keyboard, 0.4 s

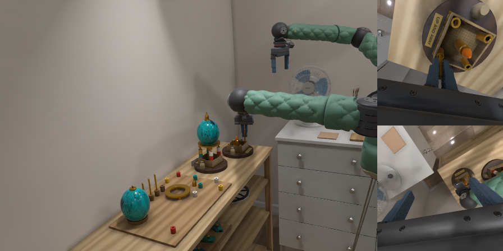R 486 316 1915, 0 100 0, -74 0 -67, 110. L 281 717 1994, 0 100 0, -95 0 33, 7. Base. Camera 1644, -3 30 95, 100 9 0

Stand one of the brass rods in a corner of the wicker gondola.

L> f1 z19
